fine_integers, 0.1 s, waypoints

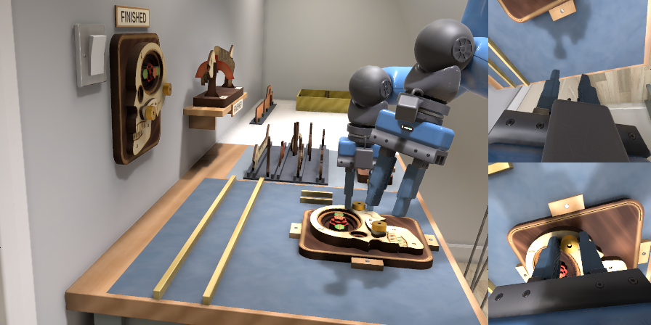R 384 105 47, 0 0 -100, -100 5 0, 31. L 364 363 135, 25 12 -96, -83 53 -15, 31. Camera 454 1082 371, 15 -95 -25, -99 -17 3
38415,10526,4727,-21625,22742,34,3090,36399,36263,13545,-13959,24984,-199,3071

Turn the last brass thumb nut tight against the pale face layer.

38412,10517,4624,-25354,18506,46,3090,36402,36289,13561,-13959,24985,-199,3071
